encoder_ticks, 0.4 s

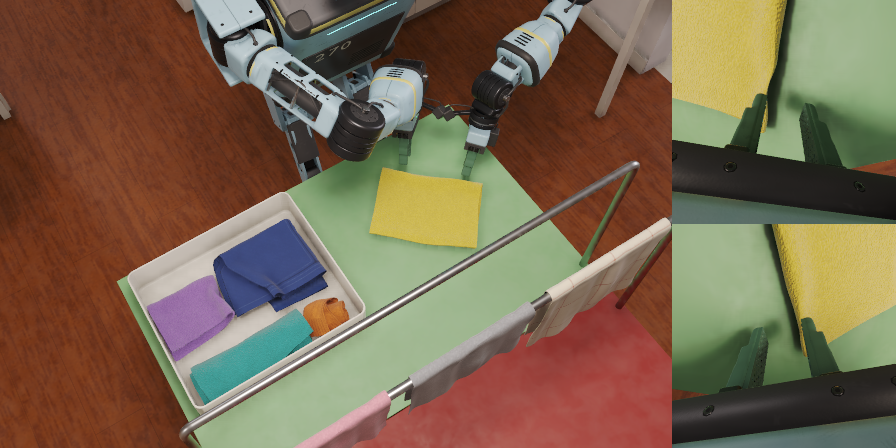R joints 108 -14 -120 111 67 -92 85, 290 32 822, 39 -26 -89, 63 -63 46, 34. L joints 87 54 -96 126 52 -54 -56, 395 144 819, 23 -37 -90, -64 64 -43, 34. Torso joints 444. Base. Camera 1148 -583 2372, -44 21 -87, 50 86 -4
3272,1885,688,3314,2809,998,3018,34,3035,2661,956,3483,2639,1435,1407,34,444,0,0,2048

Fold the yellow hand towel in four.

3273,1886,690,3312,2813,998,3013,34,3039,2662,958,3483,2651,1431,1403,34,444,0,0,2048
